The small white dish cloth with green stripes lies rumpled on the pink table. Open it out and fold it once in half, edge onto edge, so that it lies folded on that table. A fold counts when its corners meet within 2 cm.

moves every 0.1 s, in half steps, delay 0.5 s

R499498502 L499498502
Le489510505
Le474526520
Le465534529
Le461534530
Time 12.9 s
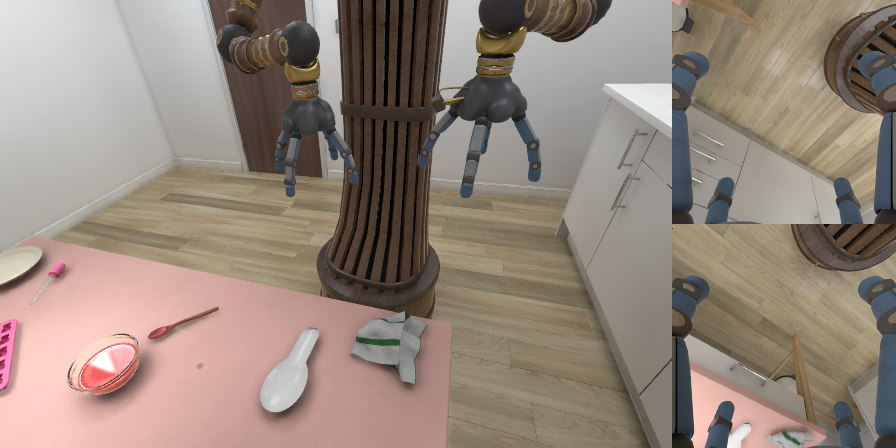C534 R479585436500600500589500454196t500390679i609500679m500609679r391500679e423519523 L568575405500600500411500547195t500610679i610500679m500390679r390500679e644509477

Le458532527
Le458532527
Le457530525
Le457530523
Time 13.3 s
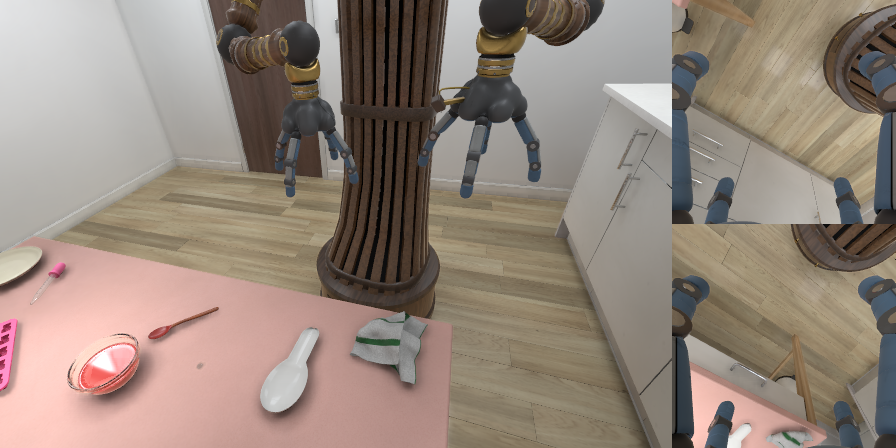C534 R479585436500600500589500454196t500390679i609500679m500609679r391500679e423519523 L568575405500600500411500547195t500610679i610500679m500390679r390500679e642512479

Le454528521
Le454526521
L499498504e454524519
Le453522518
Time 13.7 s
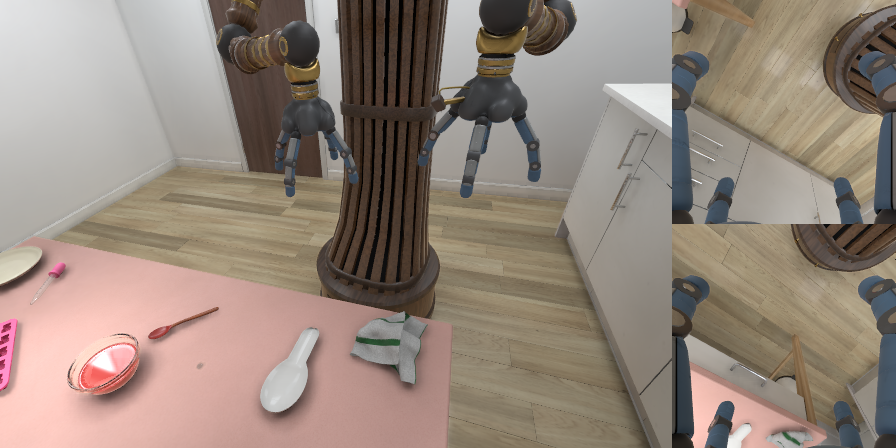C534 R479585436500600500589500454196t500390679i609500679m500609679r391500679e423519523 L568575405499600500412499547195t500610679i610500679m500390679r390500679e633519486

Le453520518
Le452518516
Le454518513
Le454516513
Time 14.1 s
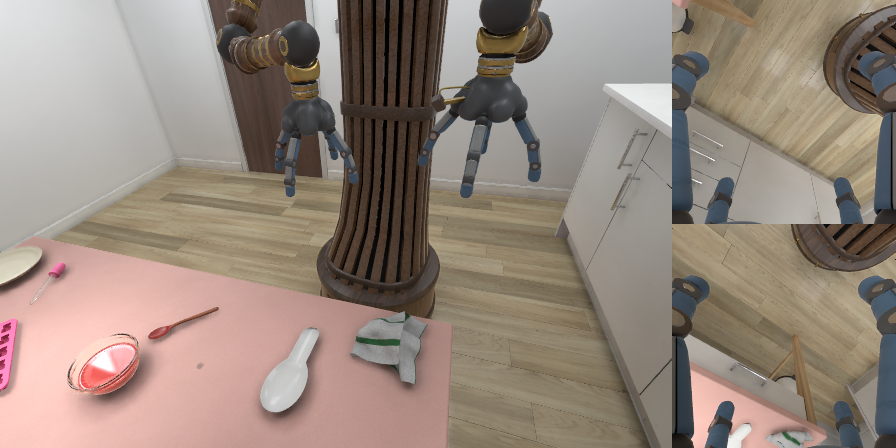C534 R479585436500600500589500454196t500390679i609500679m500609679r391500679e423519523 L568575405499600500411499547195t500610679i610500679m500390679r390500679e624525491

Le455516511
Le457514510
Le457512508
Le460510507
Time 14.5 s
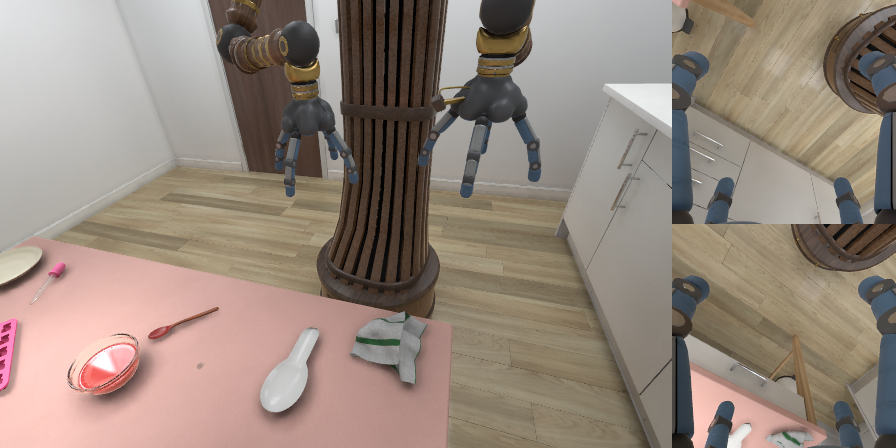C534 R479585436500600500589500453196t500390679i609500679m500609679r391500679e423519523 L568575405499600500412499547195t500610679i610500679m500390679r390500679e615529496

Le462508507
Le464508506
Le466508504
Rt500502500i498500500m500498500r502500500 L498498501t500498500i498500500m500502500r502500500e465508502
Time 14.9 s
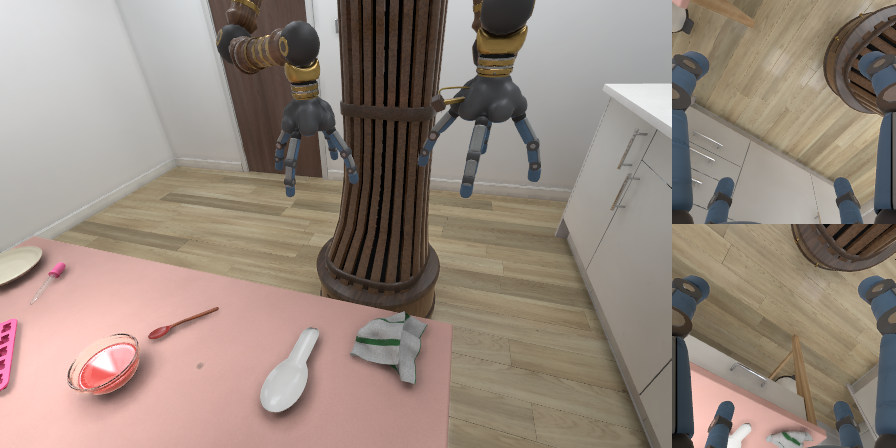C534 R479585436500600500589500454196t500390679i609500679m500609679r391500679e423519523 L568575405500600500412500547195t500610679i610500679m500390679r390500679e606532499

R501490498494494502500t500508500i493500500m500493500r507500500 L492494486500502500500t500492500i492500500m500508500r508500500e452508487
R504480491488488503500t500512500i488500500m500488500r512500500 L481490468500506500500t500488500i488500500m500512500r512500500
R504474486483484507500t500511500i489500500m500489500r511500500 L470486452499510498500t500489500i489500500m500511500r511500500
R505470482481480507500t500508500i489500500m500489500r511500500 L465484443499512498500t500492500i489500500m500511500r511500500
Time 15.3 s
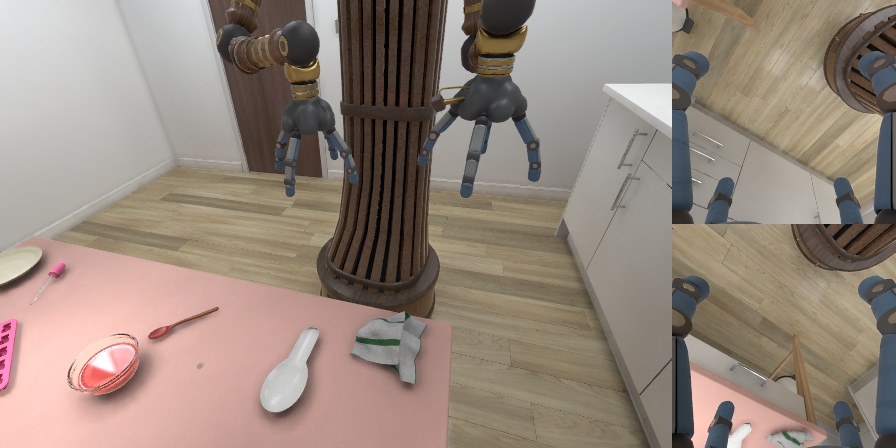C534 R479585436500600500589500454196t500390679i609500679m500609679r391500679e423519523 L568575406500600500411500547195t500610679i610500679m500390679r390500679e599533501

R507466481479478508500t500505500i489500500m500489500r511500500 L462482438499514498500t500495500i489500500m500511500r511500500
R507464479479476508500t500504500i489500500m500489500r511500500 L460480434498514499500t500495500i489500500m500511500r511500500
R509462479477476509500t500506500i489500500m500489500r511500500 L459480430498514499500t500494500i489500500m500511500r511500500
R508458477476474509500t500507500i489500500m500489500r511500500 L458478425498514499500t500493500i489500500m500511500r511500500
